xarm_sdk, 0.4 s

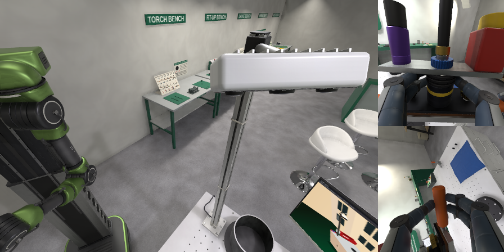R 520 -117 1279, 83 -12 -55, -54 6 -84, 17, tips 0 -18 145, 12 15 145, -12 16 145. L 555 16 1325, 98 -14 -16, -14 -99 0, 39, tips 0 28 144, 12 -29 146, -12 -28 147. Base. Camera 719 506 1866, -73 34 -59, 41 91 1
right.set_servo_cartesian([520.3, -117.4, 1278.9, -123.1, -0.9, -97.9])
right.set_gripper_position(112)
right.move_thumb(0.0, -18.2, 144.7)
right.move_index(11.5, 15.3, 145.2)
right.move_middle(-11.5, 15.8, 145.3)
left.set_servo_cartesian([555.3, 15.9, 1324.9, 178.9, -80.6, -7.1])
left.set_gripper_position(262)
left.move_thumb(0.0, 27.6, 144.2)
left.move_index(11.5, -29.1, 146.1)
left.move_middle(-11.5, -27.7, 146.5)
base.move(0.0, 0.0, 0.0)

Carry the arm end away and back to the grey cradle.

right.set_servo_cartesian([515.5, -114.4, 1212.3, -120.7, -1.0, -98.5])
right.set_gripper_position(13)
right.move_thumb(0.0, 9.4, 132.2)
right.move_index(11.5, -9.6, 132.0)
right.move_middle(-11.5, -9.3, 132.7)
left.set_servo_cartesian([548.7, 19.2, 1262.4, 175.5, -83.1, -4.2])
left.set_gripper_position(163)
left.move_thumb(0.0, -3.5, 131.5)
left.move_index(11.5, -1.8, 137.4)
left.move_middle(-11.5, -1.1, 137.5)
base.move(0.1, -0.1, 0.0)
